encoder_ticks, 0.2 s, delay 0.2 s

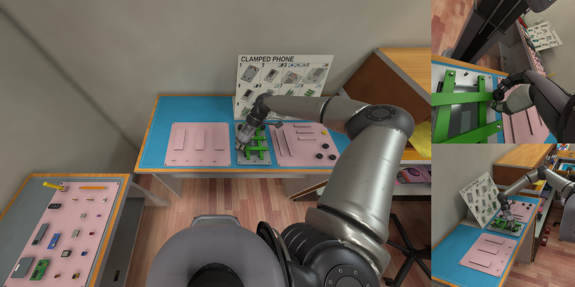R joints 109 40 47 89 -34 -71 -114, 432 -122 57, 1 0 -100, -74 68 -1, 28, tips 12 19 105, 20 59 105, 5 60 105, -9 34 55. Torso joints 829. Base. Head 0 59. Camera 119 -2 601, 51 0 -86, 0 -100 0
3283,2498,2584,3064,1656,1245,748,28,12,19,105,20,59,105,5,60,105,-9,34,55,829,0,0,2048,2049,2719

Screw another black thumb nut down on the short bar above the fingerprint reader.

3256,2397,2604,2994,1590,1082,513,5,12,22,105,20,52,105,5,55,105,-9,34,55,829,0,0,2048,2049,2719
